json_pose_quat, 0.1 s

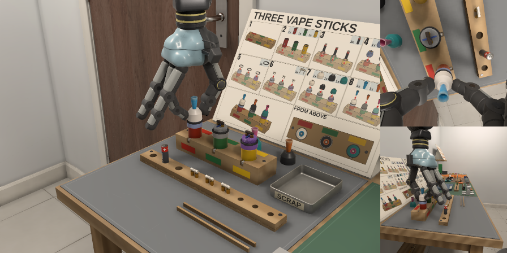R 662 284 102, 0 1 -100, -98 21 0, 25, tips 0 -26 176, 30 108 171, 0 22 177, -30 106 172. Camera 145 -393 448, 54 73 -42, 79 -61 -3
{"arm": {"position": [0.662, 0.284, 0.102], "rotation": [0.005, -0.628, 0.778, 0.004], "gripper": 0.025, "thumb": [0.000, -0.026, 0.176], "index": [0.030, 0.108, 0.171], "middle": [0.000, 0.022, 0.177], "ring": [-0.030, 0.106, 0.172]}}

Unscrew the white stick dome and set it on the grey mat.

{"arm": {"position": [0.661, 0.283, 0.102], "rotation": [0.004, -0.622, 0.783, 0.004], "gripper": 0.010, "thumb": [0.000, -0.015, 0.172], "index": [0.030, 0.108, 0.170], "middle": [0.000, 0.005, 0.171], "ring": [-0.030, 0.108, 0.171]}}
